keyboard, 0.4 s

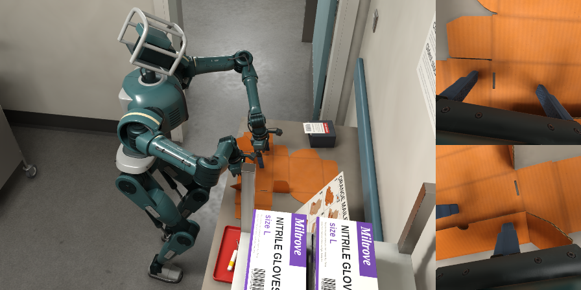R 83 1373 1293, 37 93 -5, -12 -1 -99, 0. L 176 1394 1448, 18 98 -6, -29 0 -96, 110. Base. Camera 1410, -2 67 74, 100 3 0

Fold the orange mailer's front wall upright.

R> a33 r26 w4 j1
